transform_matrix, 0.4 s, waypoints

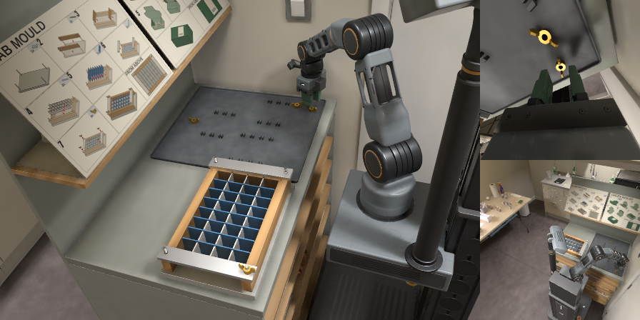R 364 -327 55, 0 0 -100, -37 -93 0, 31. Base. Camera 18 934 968, 34 -66 -67, -92 -37 -10
matrix: 0.929 -0.370 0.000 0.364 -0.370 -0.929 0.005 -0.327 -0.002 -0.004 -1.000 0.055; gripper: 0.031
base: 0.000 0.000 0.000

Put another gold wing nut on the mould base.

matrix: 0.929 -0.370 0.002 0.364 -0.370 -0.929 -0.001 -0.329 0.002 0.000 -1.000 0.018
